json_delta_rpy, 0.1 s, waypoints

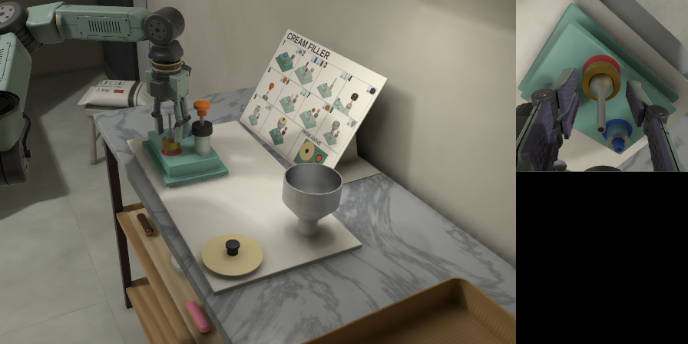R 611 19 120, 0 0 -100, -42 91 0, 49. Camera 79 -909 664, 56 64 -53, 77 -64 5

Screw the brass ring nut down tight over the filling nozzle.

{"arm": {"position": {"x": -0.3, "y": -0.2, "z": -0.7}, "rotation": {"roll": 0.0, "pitch": 0.0, "yaw": 30.0}}}
